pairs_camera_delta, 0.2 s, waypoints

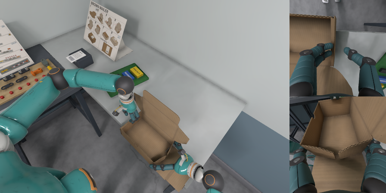R 89 259 708, -63 -15 76, 71 -51 49, 126, tips 0 -86 139, 12 79 144, -12 78 145. L -76 101 769, 0 61 79, -71 -56 43, 28, tips 0 24 145, 12 -20 144, -12 -22 146. Base. Camera 759, 2 -61 -80

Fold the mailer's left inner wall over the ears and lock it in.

R: position x=+0 y=-1 z=+1 rotation rx=-0.1 ry=-0.1 rz=+0.1 grip=-1 thumb thumb_x=+0 thumb_y=-1 thumb_z=-1 index index_x=+0 index_y=+3 index_z=-2 middle middle_x=+0 middle_y=+3 middle_z=-2 | L: position x=-3 y=+7 z=+12 rotation rx=+0.2 ry=-0.5 rz=+0.3 grip=+3 thumb thumb_x=+0 thumb_y=+0 thumb_z=+1 index index_x=+0 index_y=-4 index_z=+3 middle middle_x=+0 middle_y=-1 middle_z=+0 | base forward=+0 left=+0 turn_left=+0.0
